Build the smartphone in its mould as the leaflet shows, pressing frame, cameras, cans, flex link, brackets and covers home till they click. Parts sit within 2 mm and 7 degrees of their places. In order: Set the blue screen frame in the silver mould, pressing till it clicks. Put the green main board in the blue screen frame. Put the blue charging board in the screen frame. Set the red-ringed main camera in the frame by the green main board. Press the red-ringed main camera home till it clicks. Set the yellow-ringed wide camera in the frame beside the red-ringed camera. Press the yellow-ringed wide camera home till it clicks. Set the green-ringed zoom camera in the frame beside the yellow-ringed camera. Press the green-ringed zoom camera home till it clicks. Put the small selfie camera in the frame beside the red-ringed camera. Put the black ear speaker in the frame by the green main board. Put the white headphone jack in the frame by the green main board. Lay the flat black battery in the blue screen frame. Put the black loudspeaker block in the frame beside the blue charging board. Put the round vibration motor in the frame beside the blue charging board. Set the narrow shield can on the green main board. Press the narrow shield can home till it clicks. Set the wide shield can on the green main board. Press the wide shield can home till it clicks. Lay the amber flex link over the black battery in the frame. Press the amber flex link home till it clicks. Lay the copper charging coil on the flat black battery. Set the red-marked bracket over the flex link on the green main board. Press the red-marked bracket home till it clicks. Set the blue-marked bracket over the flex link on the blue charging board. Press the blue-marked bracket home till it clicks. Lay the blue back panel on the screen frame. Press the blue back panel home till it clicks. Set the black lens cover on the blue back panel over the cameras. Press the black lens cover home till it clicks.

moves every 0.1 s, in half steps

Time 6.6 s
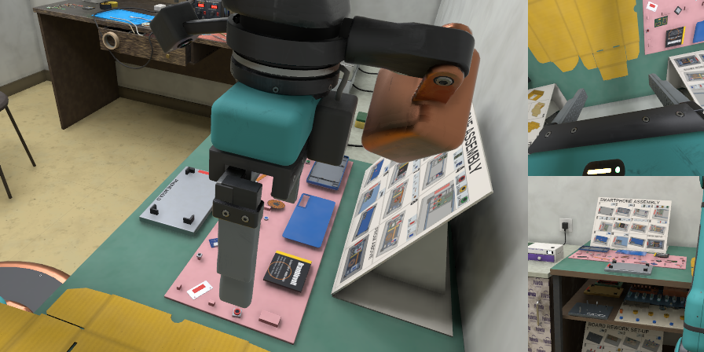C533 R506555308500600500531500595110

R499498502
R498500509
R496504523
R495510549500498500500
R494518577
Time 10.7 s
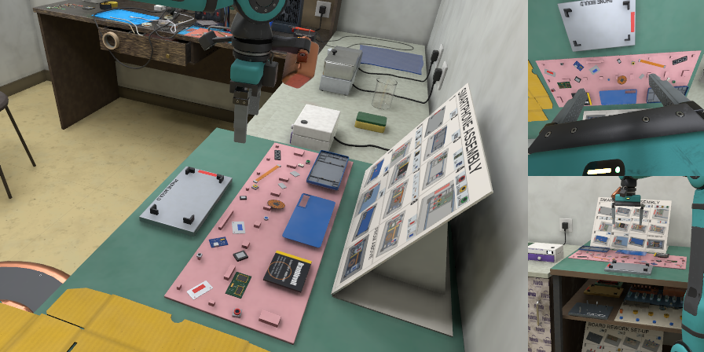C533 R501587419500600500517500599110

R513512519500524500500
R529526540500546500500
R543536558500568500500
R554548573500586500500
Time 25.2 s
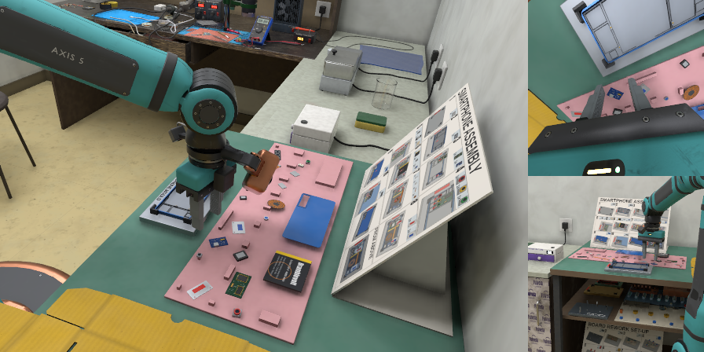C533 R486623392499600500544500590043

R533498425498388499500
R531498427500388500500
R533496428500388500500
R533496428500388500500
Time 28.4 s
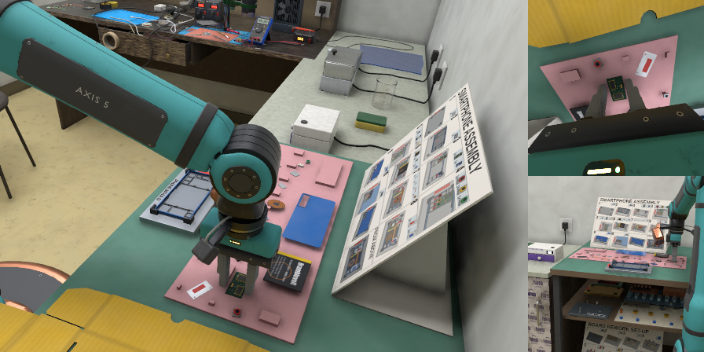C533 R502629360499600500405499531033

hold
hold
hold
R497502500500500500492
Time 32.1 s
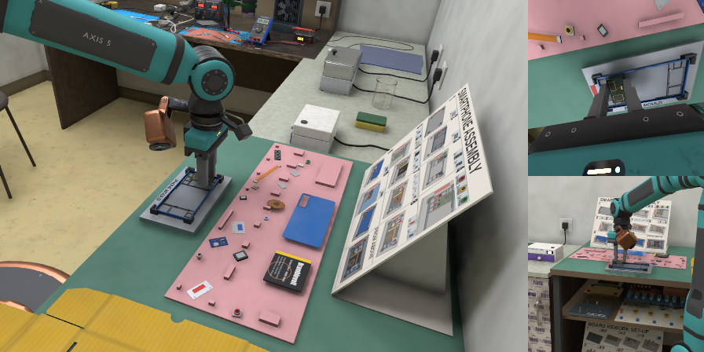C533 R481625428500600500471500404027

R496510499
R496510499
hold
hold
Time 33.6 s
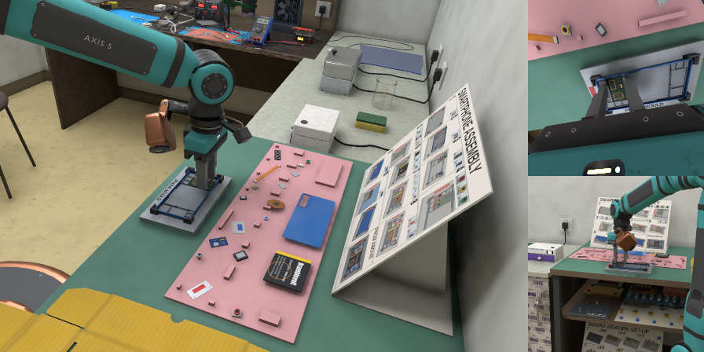C533 R481626428500600500470500405031

R497488500
hold
hold
R498496499
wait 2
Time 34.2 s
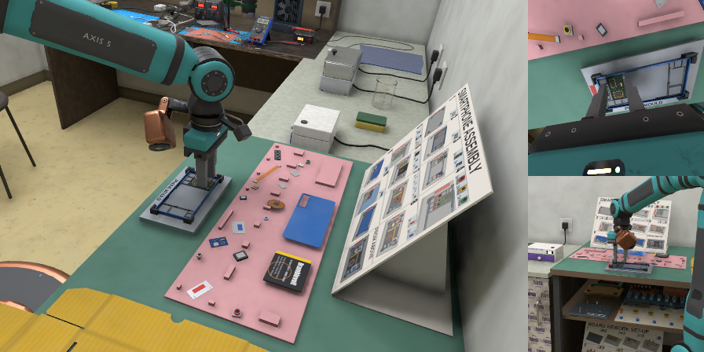C533 R481625428500600500470500404031

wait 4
R499494489500506500500
R504490474500516500500
R514486441500538500500
R522486408500560500516
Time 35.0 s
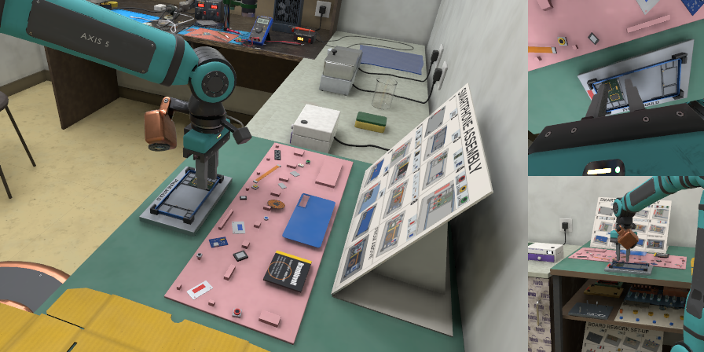C533 R482625425500600500464500407031

R530490376500580500500
R535492356500594500500
R536496348500598500500
R534496353498596499500
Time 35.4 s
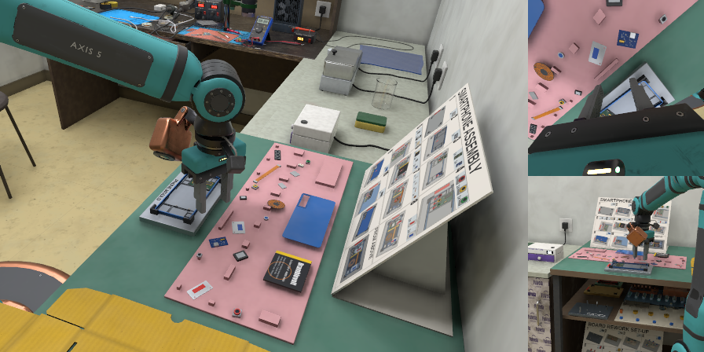C533 R488623402499600501422500438047

R528498376498578499500
R522498408498558499500
R511498444498534499500
hold
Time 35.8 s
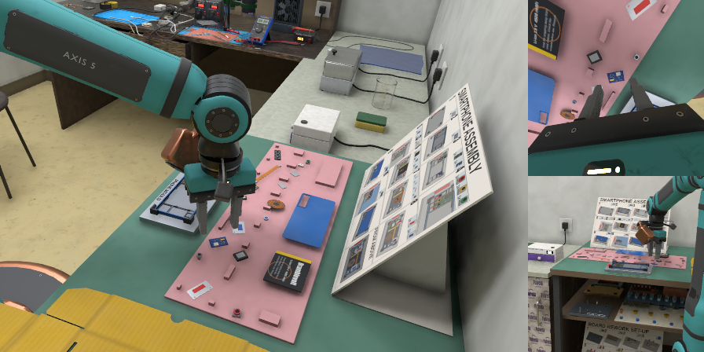C533 R492623388500600501406500465047

hold
hold
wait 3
R497498500500502500500
hold
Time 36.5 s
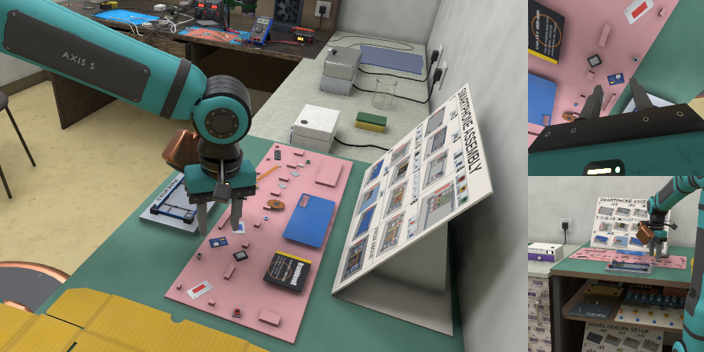C533 R492623387500600500406500467047

hold
R498498499500500500500
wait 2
R498508499500500500490
R497518500
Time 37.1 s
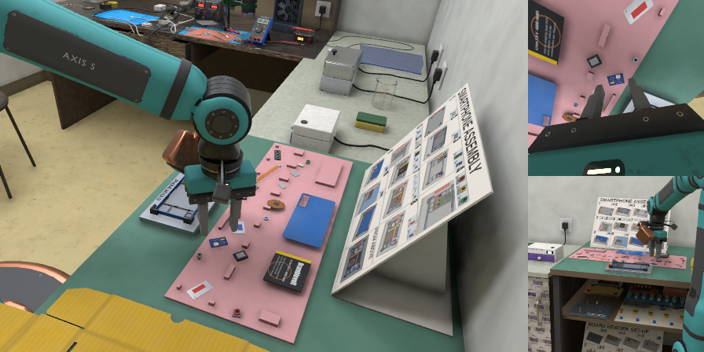C533 R492624387500600500406500467037

R500534500
R500540500
R500536500
R498526499
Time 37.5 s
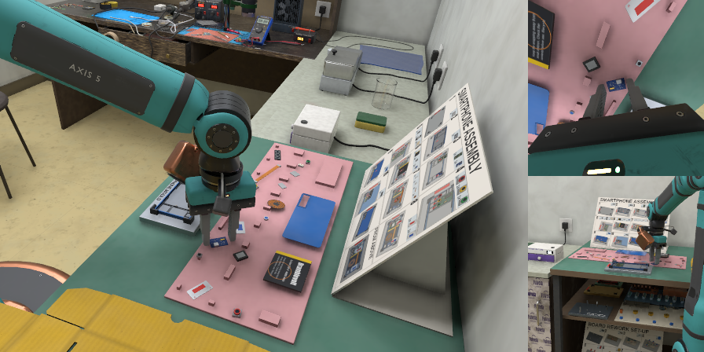C533 R492630387500600500406500467037

R497514500
hold
hold
R497500500500500500492
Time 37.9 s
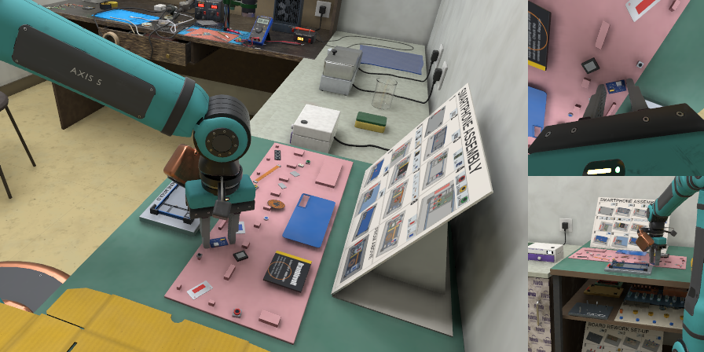C533 R492631387500600500406500467037

hold
hold
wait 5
R498490499
R496480502
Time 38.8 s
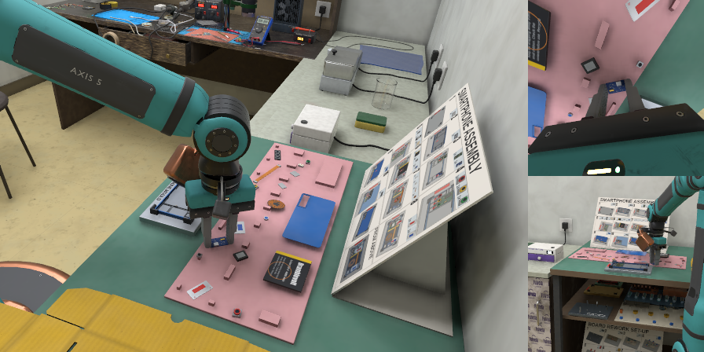C533 R492631387500600500406500467031

R488464508500508500500
R472454518500520500500
R445456540500544500500
R419468557500566500500
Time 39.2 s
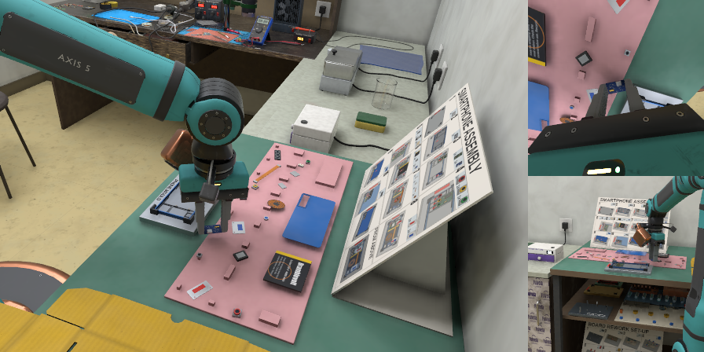C533 R487625390500600500402500479031

R402482571500580500500
R399496571500584500500
R418504559500568500500
R441508541500548500500
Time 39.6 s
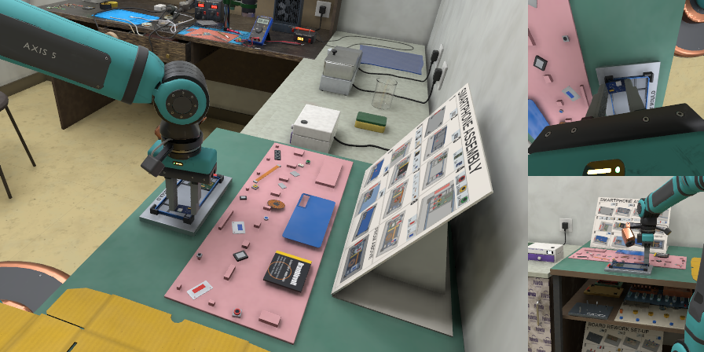C533 R473624401500600499402500521031

R465506522500526500500
hold
hold
hold
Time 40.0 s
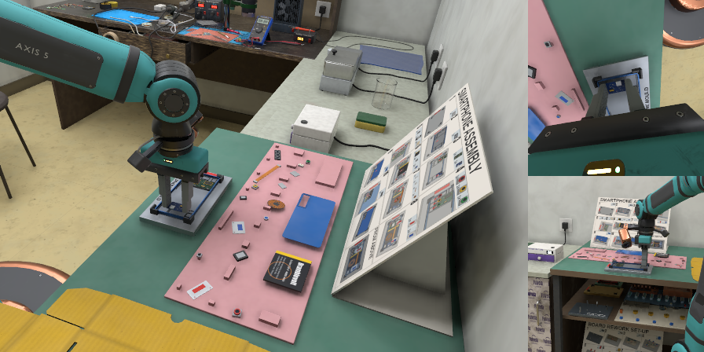C533 R470625403500600499404500529031

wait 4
R500504500
R500510500500502500500
R500514500
R499514502
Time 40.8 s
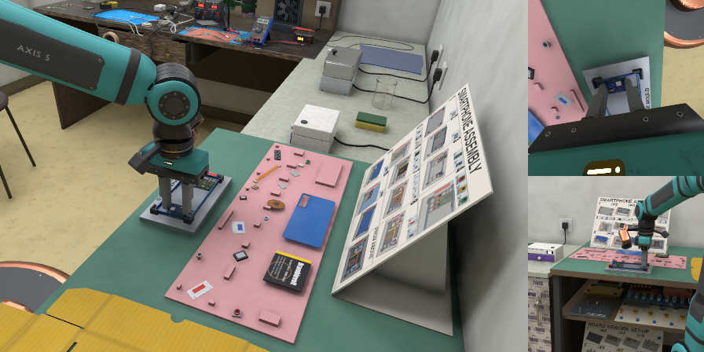C533 R470626403500600499404500529031

R499510502
hold
hold
hold
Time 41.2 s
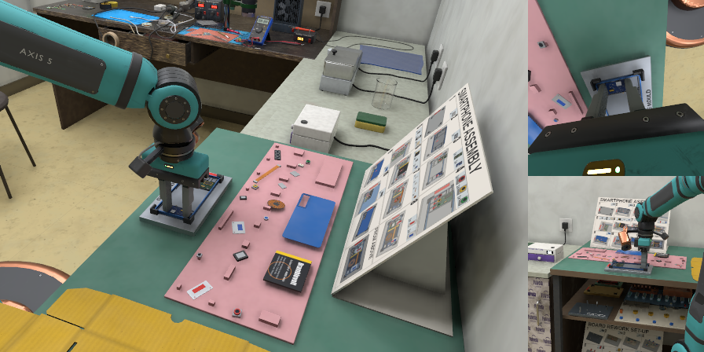C533 R470628403500600499404500529031

hold
R498498499500500500504
hold
R498494499
R497490500
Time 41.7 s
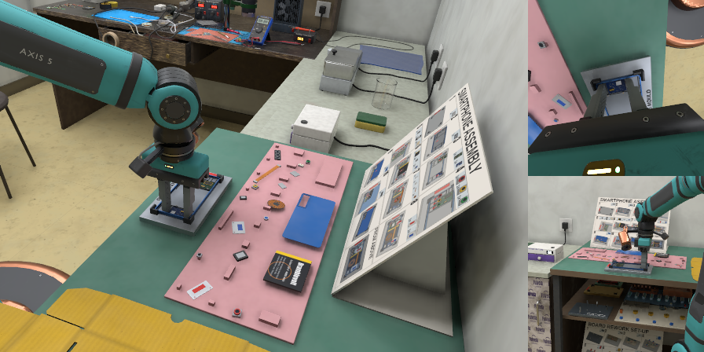C533 R470628403500600499404500529035

R499486502
R499484502
R500486500
R498490499
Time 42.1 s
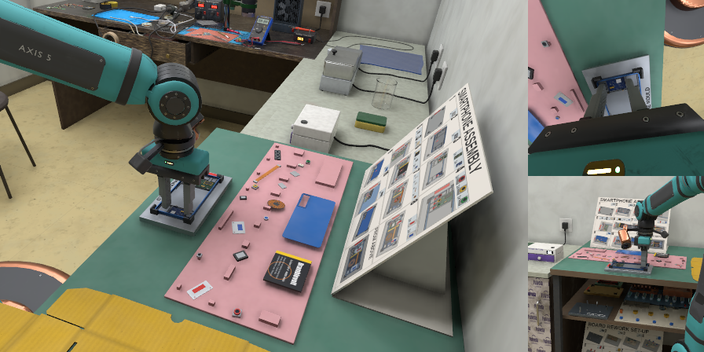C533 R470626403500600499404500529035

hold
hold
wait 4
R502494491
R510490479501498498500
